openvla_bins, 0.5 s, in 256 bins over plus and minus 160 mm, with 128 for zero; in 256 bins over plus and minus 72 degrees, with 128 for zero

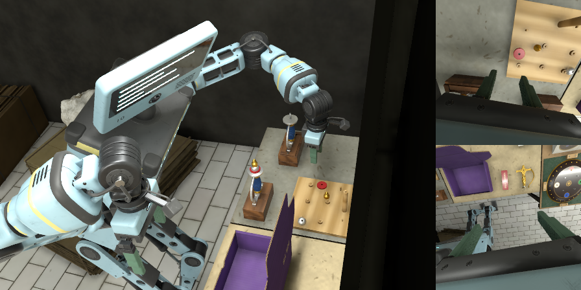R -131 186 883, 13 75 65, -23 66 -71, 110. L 325 31 1517, 12 74 66, -42 64 -64, 46. Base. Camera 1187, -13 -75 -65

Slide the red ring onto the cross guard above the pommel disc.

128 128 128 128 128 128 255 147 188 148 128 128 128 106 128 128 128
